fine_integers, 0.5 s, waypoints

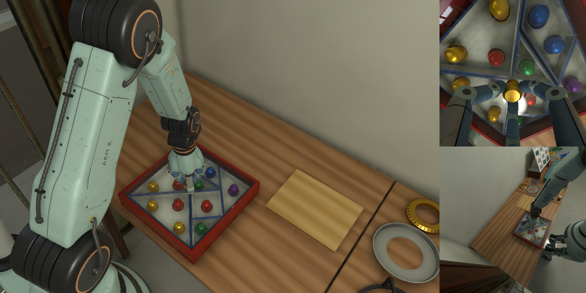R 344 98 83, -1 -1 -100, 38 -92 1, 23, tips 0 -20 146, 16 9 146, -17 10 146. Base. Camera -54 -368 920, 50 43 -75, 65 -76 -1
34443,9787,8283,30739,6089,-146,2282,0,-1974,14561,1629,942,14601,-1692,1003,14596,0,0,0

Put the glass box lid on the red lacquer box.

34444,9782,8040,30736,6090,-131,1585,0,-2079,14561,1738,940,14603,-1798,1102,14597,-1,1,0
